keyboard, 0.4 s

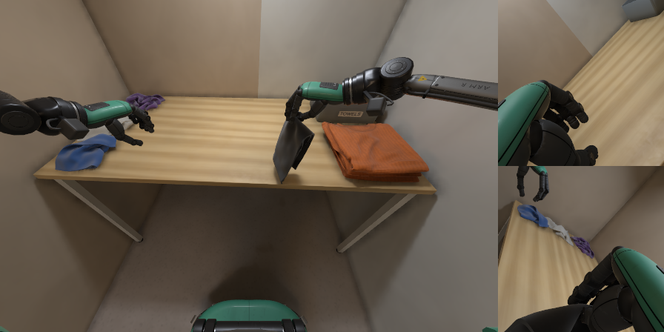R 120 247 419, -41 89 21, -81 -46 36, 0, tips -2 35 122, 21 43 123, 4 54 129, -13 54 124, -28 49 110. L -294 273 383, 14 94 32, -40 35 -85, 31, tips 15 -24 124, 21 -69 125, 4 -69 125, -13 -70 122, -28 -72 109. Base. Head 0 39. Camera 498, 0 72 69, 100 0 0

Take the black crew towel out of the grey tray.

R> a5 f3 s6 i4 e13 j7 middle 0 0 -1
